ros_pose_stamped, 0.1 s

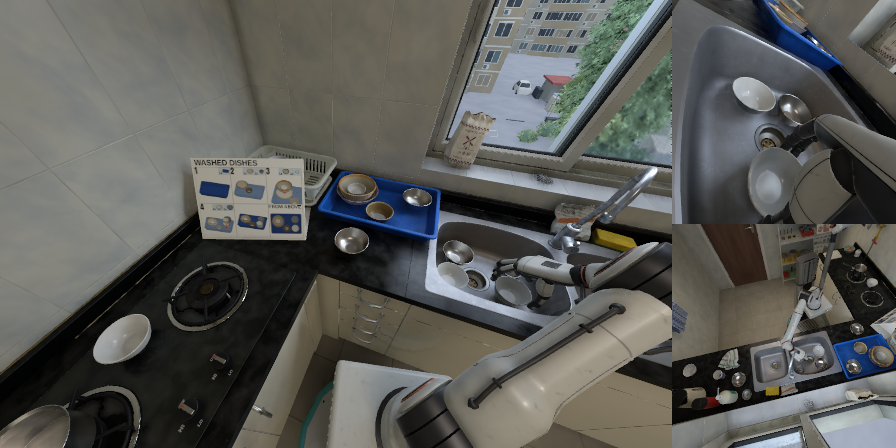R 508 -424 731, 0 0 -100, 80 60 0, 109, tips 22 2 177, 34 133 178, 9 132 178, -14 58 90, -30 56 81. Base. Camera 22 165 1480, 70 9 -71, 13 -99 0
pose: {position: {x: 0.5080, y: -0.4240, z: 0.7315}, orientation: {x: -0.447, y: -0.895, z: 0.001, w: 0.001}}
gripper: {position: 0.1091}
thumb: {thumb_x: 0.0217, thumb_y: 0.0020, thumb_z: 0.1770}
index: {index_x: 0.0337, index_y: 0.1326, index_z: 0.1783}
middle: {middle_x: 0.0090, middle_y: 0.1323, middle_z: 0.1779}
ring: {ring_x: -0.0137, ring_y: 0.0576, ring_z: 0.0896}
little: {little_x: -0.0299, little_y: 0.0561, little_z: 0.0813}
base: {forward: 0.0000, left: 0.0000, turn_left: 0.000}

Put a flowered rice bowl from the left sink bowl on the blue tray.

pose: {position: {x: 0.5088, y: -0.4239, z: 0.7578}, orientation: {x: -0.447, y: -0.895, z: 0.000, w: 0.000}}
gripper: {position: 0.0941}
thumb: {thumb_x: 0.0223, thumb_y: 0.0156, thumb_z: 0.1778}
index: {index_x: 0.0328, index_y: 0.1245, index_z: 0.1793}
middle: {middle_x: 0.0090, middle_y: 0.1233, middle_z: 0.1779}
ring: {ring_x: -0.0142, ring_y: 0.0576, ring_z: 0.0856}
little: {little_x: -0.0289, little_y: 0.0570, little_z: 0.0777}
base: {forward: -0.0002, left: -0.0001, turn_left: 0.000}
